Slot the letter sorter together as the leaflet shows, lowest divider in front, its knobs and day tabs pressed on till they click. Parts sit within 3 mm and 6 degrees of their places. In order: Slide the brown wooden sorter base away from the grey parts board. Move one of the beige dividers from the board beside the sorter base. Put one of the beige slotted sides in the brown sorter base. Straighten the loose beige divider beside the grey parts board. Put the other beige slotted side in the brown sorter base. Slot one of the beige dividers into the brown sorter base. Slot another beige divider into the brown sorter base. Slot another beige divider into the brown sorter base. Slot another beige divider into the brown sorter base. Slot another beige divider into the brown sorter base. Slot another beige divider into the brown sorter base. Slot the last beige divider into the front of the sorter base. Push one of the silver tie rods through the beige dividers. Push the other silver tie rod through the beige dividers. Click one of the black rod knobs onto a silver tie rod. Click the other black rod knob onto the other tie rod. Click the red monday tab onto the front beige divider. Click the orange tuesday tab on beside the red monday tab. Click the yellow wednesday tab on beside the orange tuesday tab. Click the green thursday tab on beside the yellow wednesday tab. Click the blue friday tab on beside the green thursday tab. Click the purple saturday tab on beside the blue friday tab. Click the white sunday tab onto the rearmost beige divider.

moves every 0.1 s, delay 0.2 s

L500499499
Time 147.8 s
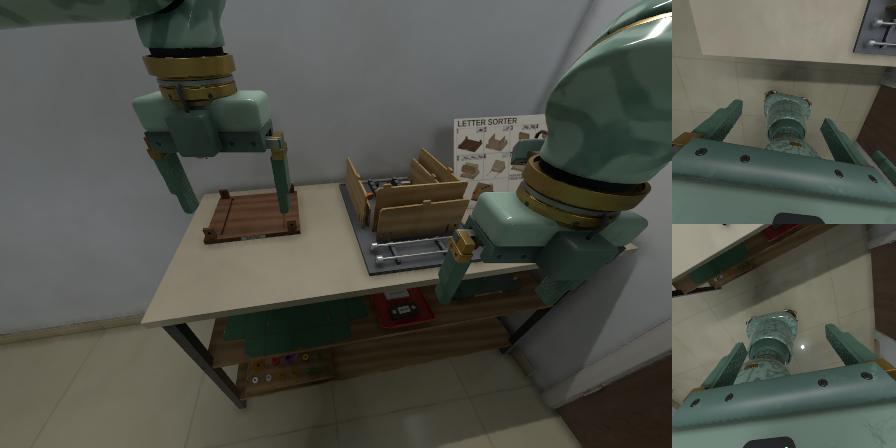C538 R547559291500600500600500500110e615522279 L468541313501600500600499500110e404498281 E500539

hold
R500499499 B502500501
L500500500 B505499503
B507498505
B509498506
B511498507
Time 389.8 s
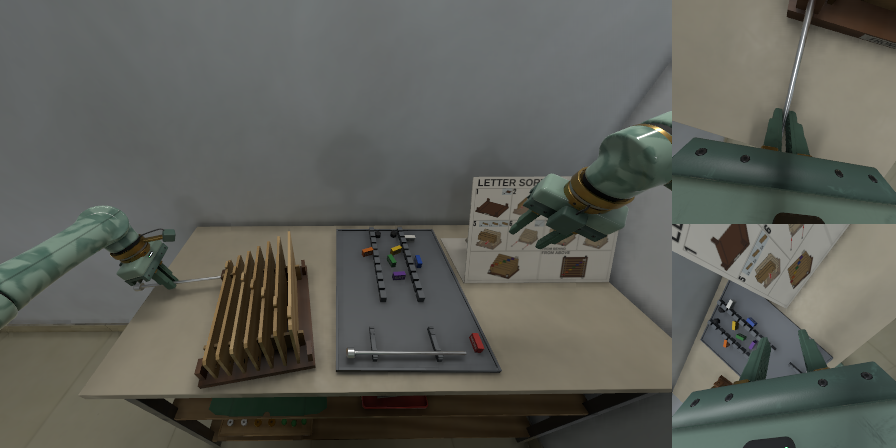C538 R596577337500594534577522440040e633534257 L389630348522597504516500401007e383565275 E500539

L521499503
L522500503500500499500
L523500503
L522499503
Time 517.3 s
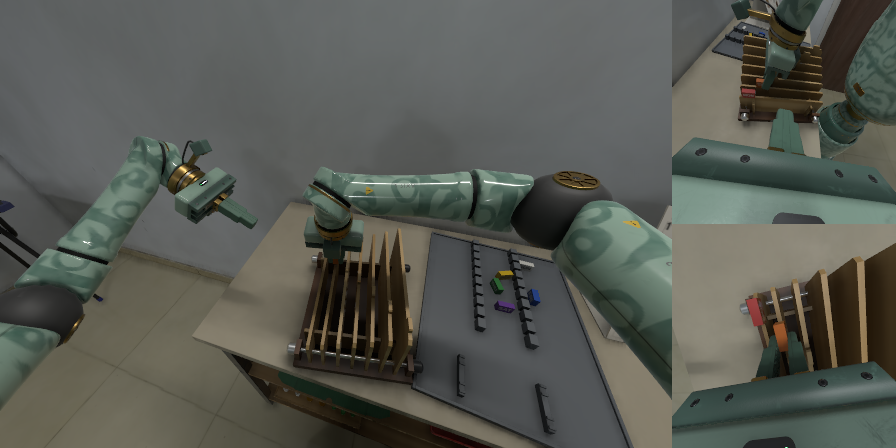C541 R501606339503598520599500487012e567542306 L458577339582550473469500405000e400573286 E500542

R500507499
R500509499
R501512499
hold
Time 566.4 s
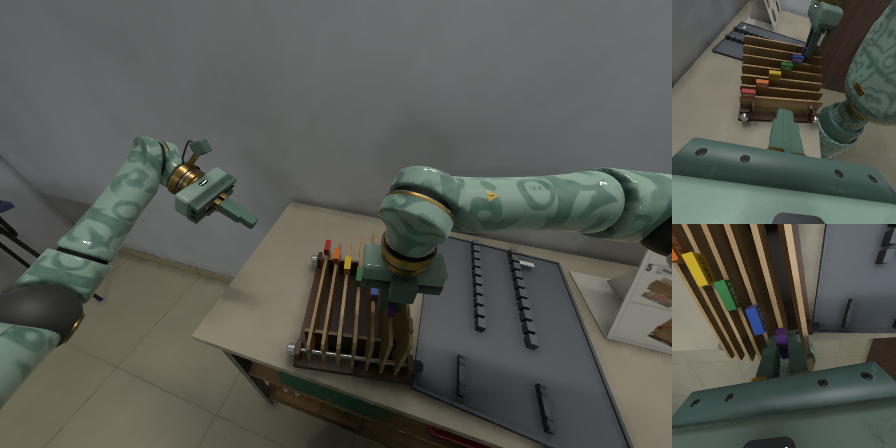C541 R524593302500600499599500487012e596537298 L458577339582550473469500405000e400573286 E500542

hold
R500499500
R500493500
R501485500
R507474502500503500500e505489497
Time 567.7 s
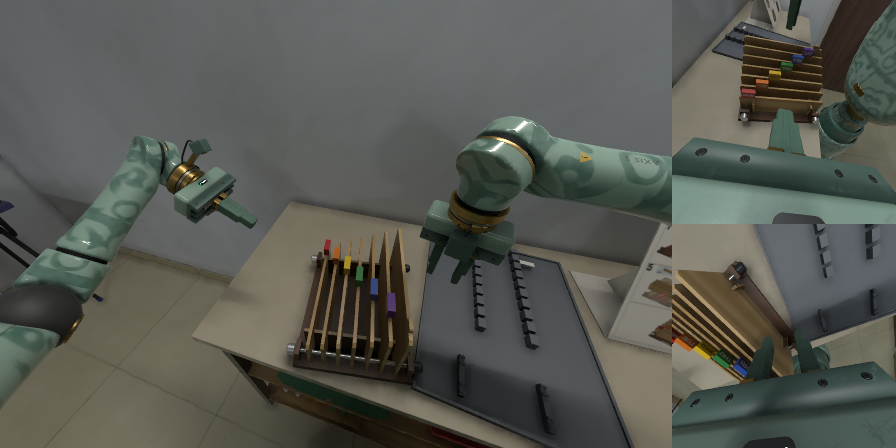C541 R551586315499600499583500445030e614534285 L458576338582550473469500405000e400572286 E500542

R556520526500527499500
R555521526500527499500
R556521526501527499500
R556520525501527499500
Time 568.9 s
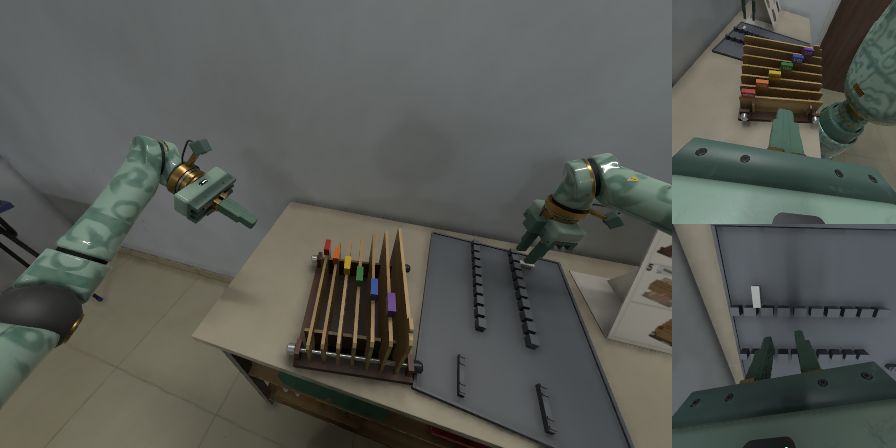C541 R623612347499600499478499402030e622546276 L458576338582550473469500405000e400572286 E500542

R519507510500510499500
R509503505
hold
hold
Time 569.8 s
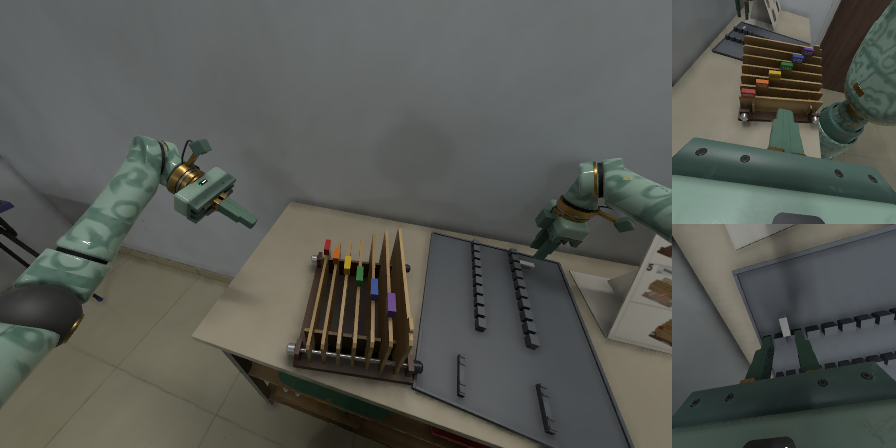C541 R632615351500600499463499407030e616549282 L458576338582550473469500405000e400572286 E500542

R500524499500500499500
R501523499
R500520499
R500516499
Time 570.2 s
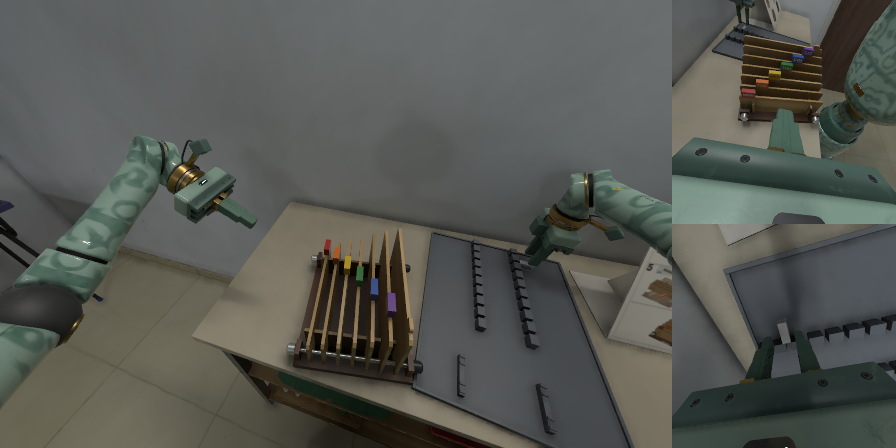C541 R632623351500600499463499407030e614552283 L458576338582550473469500405000e400572286 E500542

R500512500
R500507500
hold
hold
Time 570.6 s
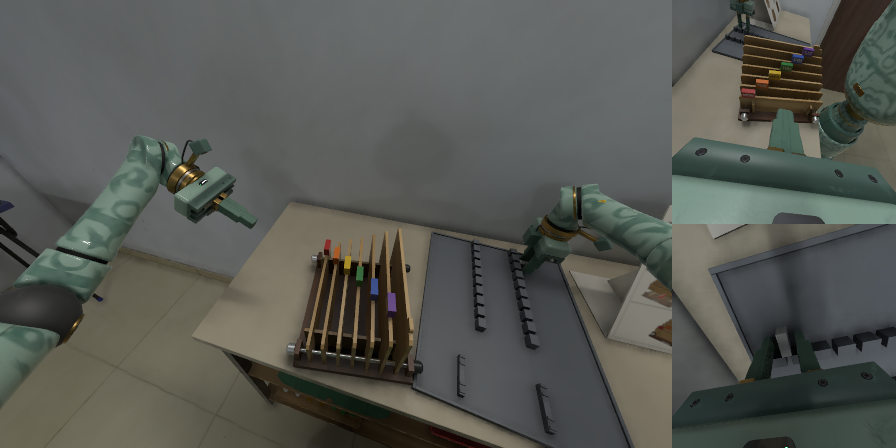C541 R632630351501600499463500407030e612556284 L458576338582550473469500405000e400572286 E500542

R500499499501500500470
hold
R500500499500500500500
R500500500
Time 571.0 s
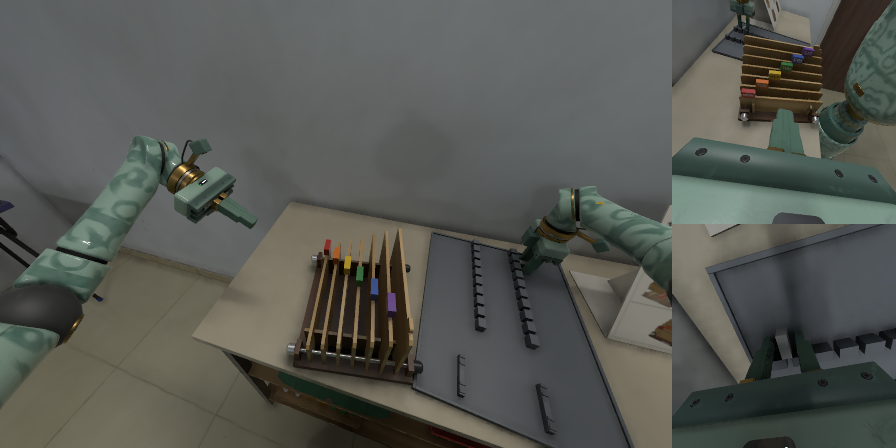C541 R632631351501600500463500407026e612556284 L458576338582550473469500405000e400572286 E500542

hold
hold
hold
R500494499
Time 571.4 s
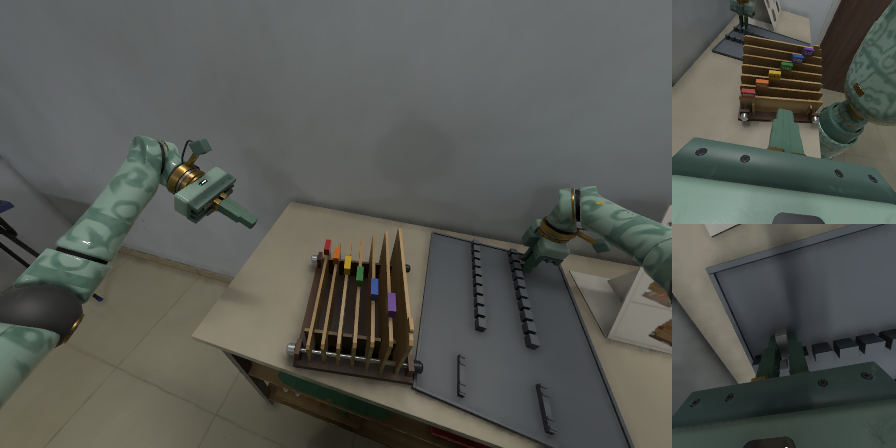C541 R632631351501600500463500407012e612556284 L458576338582550473469500405000e400572286 E500542

R499486499
R493475496499497500500
R484467490498492500500
R470466482497485500500
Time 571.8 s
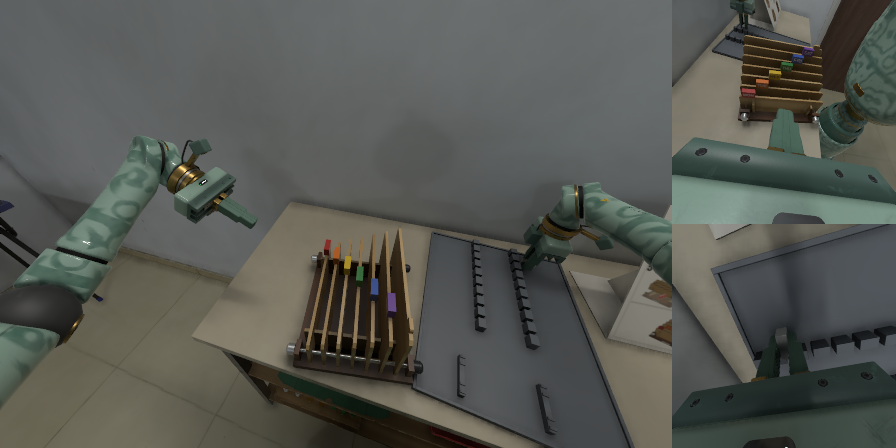C541 R632627351501600500464500407012e613555283 L458576338582550473469499405000e400572286 E500542

R459470474495480500500
R452475470494476500500
R451478469494475500500
R450479469494475499500
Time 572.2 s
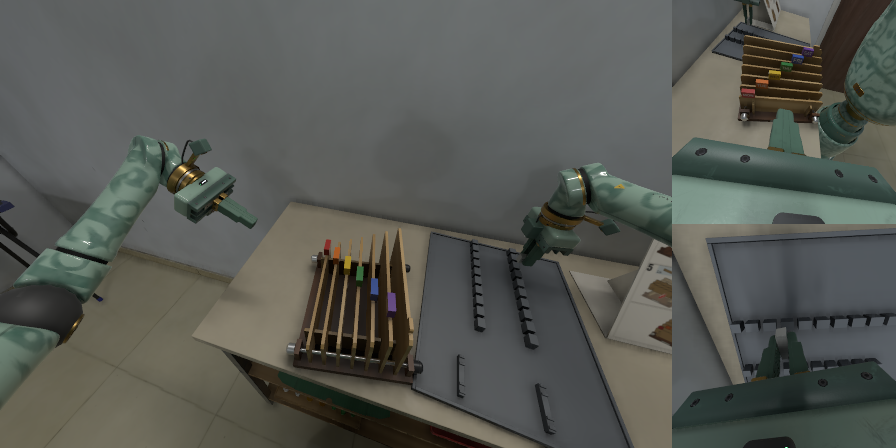C541 R619614343502600496486496401012e622547276 L458576338582550473469500405000e400572286 E500542

R450479469494475498500
R450480470494475497500
R450479470494475497500
R451479470495475497500
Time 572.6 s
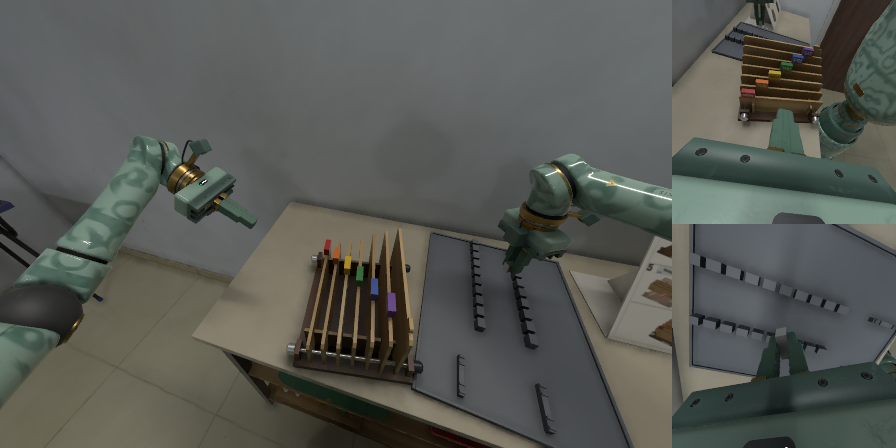C541 R598606331508599490521489403012e625542272 L458576338582550473469499405000e400572286 E500542

R451479470495475497500
R451479471495475496500
R451479472496476496500
R451479472497476495500
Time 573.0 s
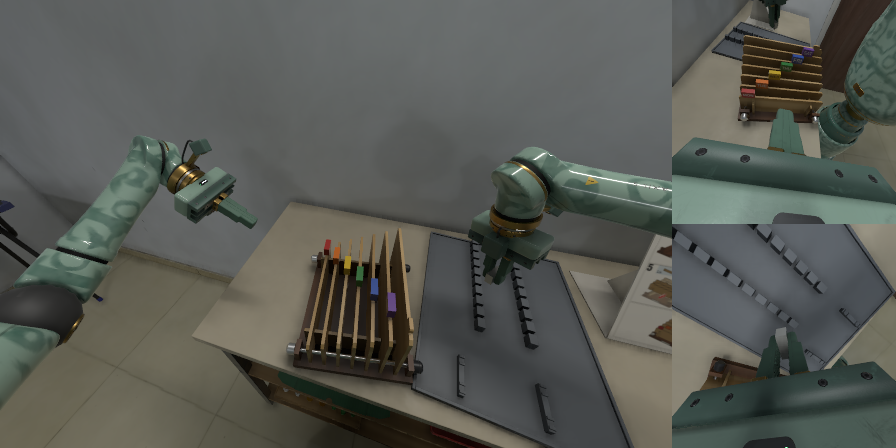C541 R578597319517598488553481417012e622537276 L458576338582550473469500405000e400572286 E500542

R450479472497475495500e470486528
R450479472497475495500e463486530
R450480473498475495500
R451480473499475495500
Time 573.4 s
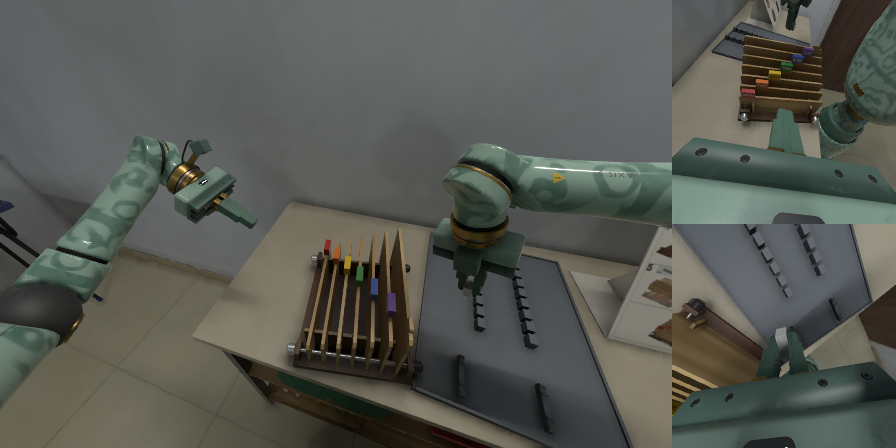C541 R558589308527596492576474441012e612531286 L458577338582550473469500405000e400573286 E500542

R451481473499475495500
R454485475499477495500
R460491479499481496500
R473500486500487498500
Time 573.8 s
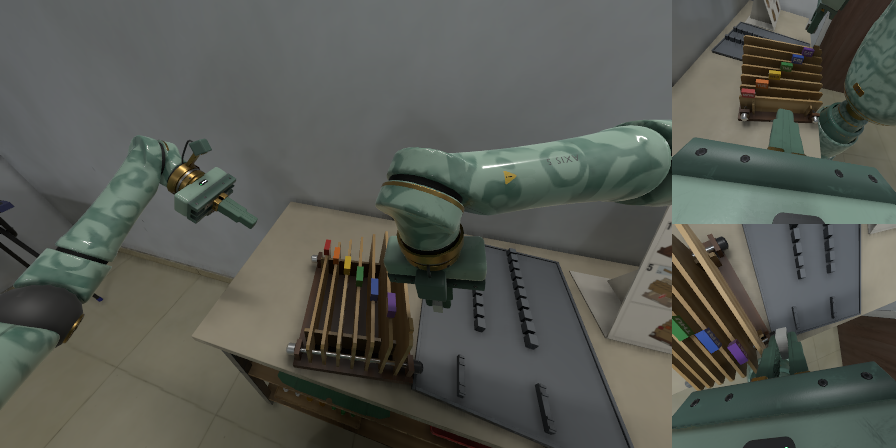C541 R536580296536593504590466474012e588521299 L458576338582550473469500405000e400572286 E500542

R486506492500493499500
R495506497
hold
hold
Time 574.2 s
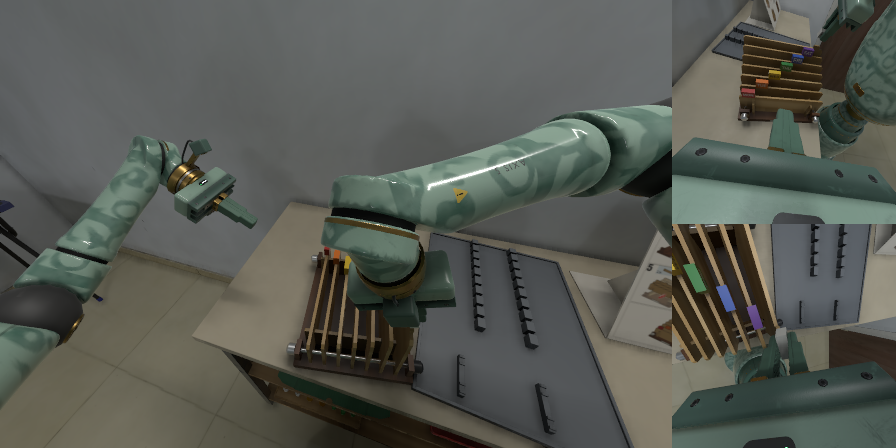C541 R529581292538592508592463485012e578520302 L458576338582550473469500405000e400572286 E500542

hold
hold
R500505499e501508502
R500511499
R500513499500500501500
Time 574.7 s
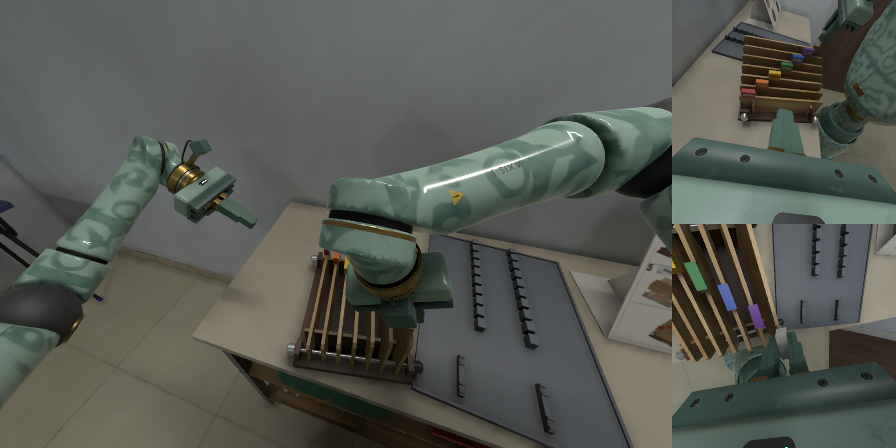C541 R528582292538592508592464485012e577521302 L458576338582550473469500405000e400572286 E500542

R500511499
R501507500
R501504500
R503502500
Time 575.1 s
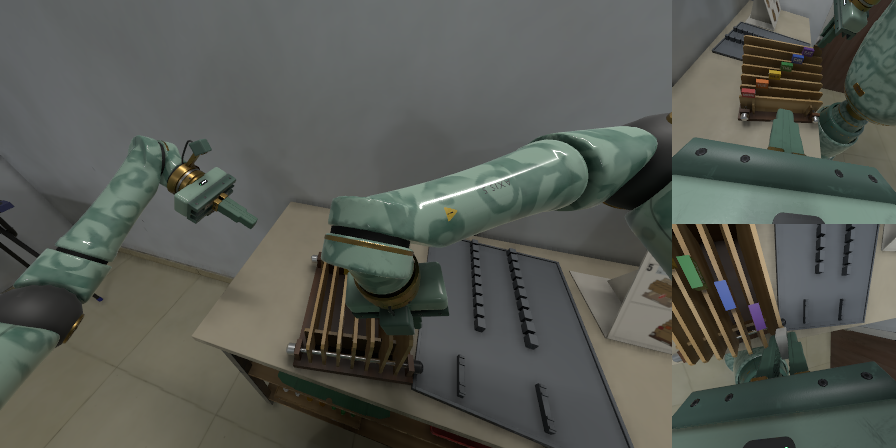C541 R528586292537593508592464485012e578525303 L458577338582550473469500405000e400573286 E500542

R505501501
R507500501
R508500501500500501500
R507501501499500507500
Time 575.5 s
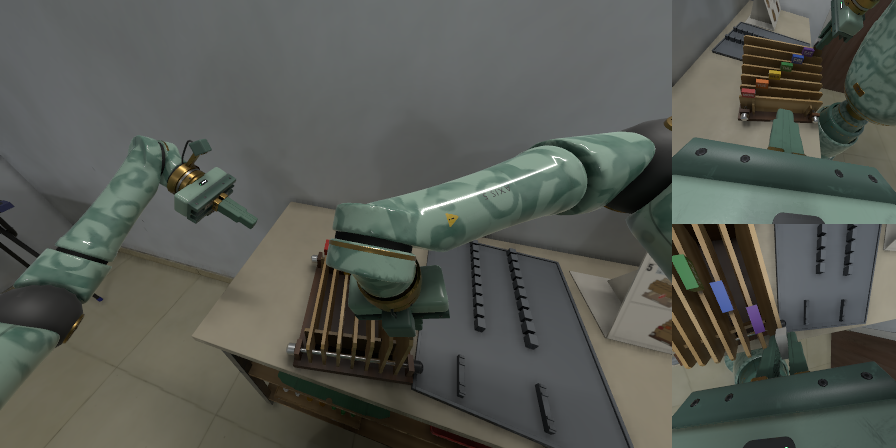C541 R529588292537593508592464485012e579526303 L458577338582550473469500405000e400573286 E500542

R504501501499500514500
R503502501498500518500
R502503501496500519500
R500504501495500518500
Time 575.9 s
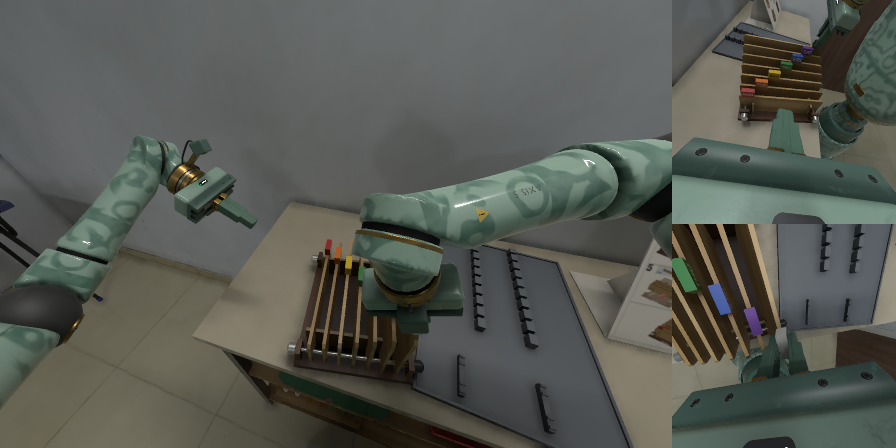C541 R532588293527596507595474486012e588529301 L458577338582550473469500405000e400573286 E500542

R499504500495500516500
R496503500497500509500
R494502499
R494500499
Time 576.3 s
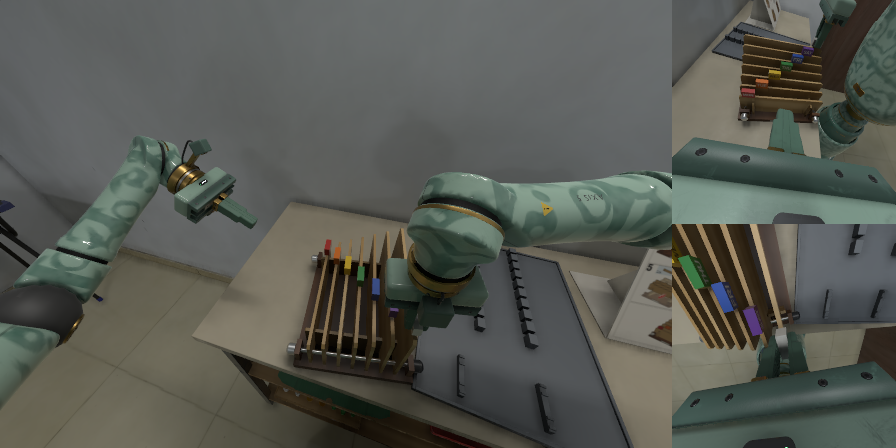C541 R531589293502600500599498487012e602538294 L458577338582550473469500405000e400573286 E500542

hold
R500499499500500501500
hold
hold
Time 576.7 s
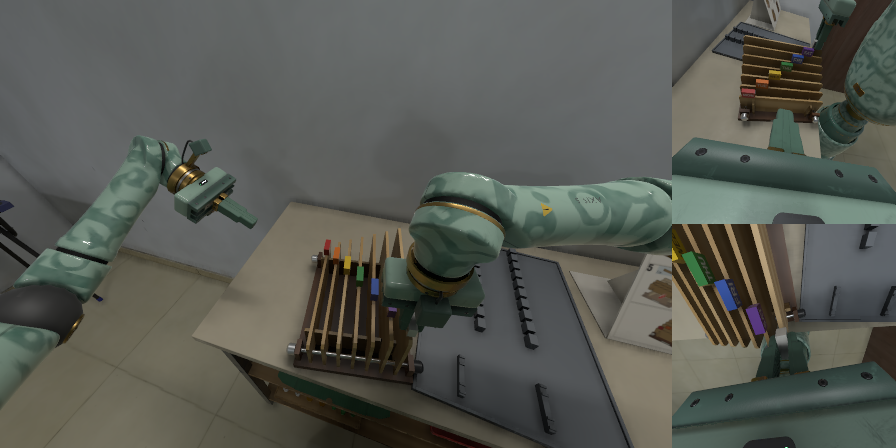C541 R529590293500600499599500486012e602539294 L458577338582550473469500405000e400573286 E500542

R500503499e499506500
R500507499
R500509500
R500512500
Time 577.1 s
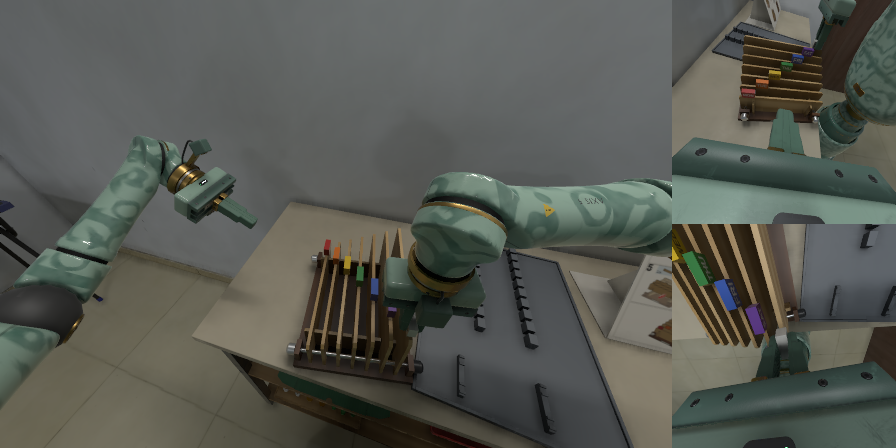C541 R530590293499600499599501486012e602540294 L458577338582550473469500405000e400573286 E500542

R500512499
R500512499
hold
R501512499
R501511499
